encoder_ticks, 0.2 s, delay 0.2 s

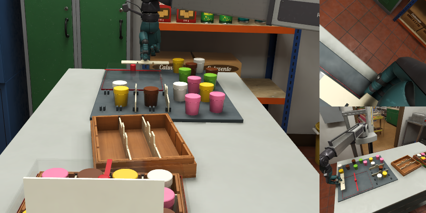R joints 32 93 301 1 -93 58, 727 -377 931, 0 61 -79, 0 -79 -61, 17, tips 15 30 122, 24 62 123, 6 62 123, -9 32 79, -19 32 71. Torso joints 621. Base. Camera 753 1011 1240, -6 -94 -33, -100 5 3
2410,3103,301,2054,987,2712,17,15,30,122,24,62,123,6,62,123,-9,32,79,-19,32,71,621,0,0,2048

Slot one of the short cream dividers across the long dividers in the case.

2411,3103,301,2055,987,2712,3,15,37,122,24,56,122,6,52,123,-9,32,78,-18,32,71,621,0,0,2048
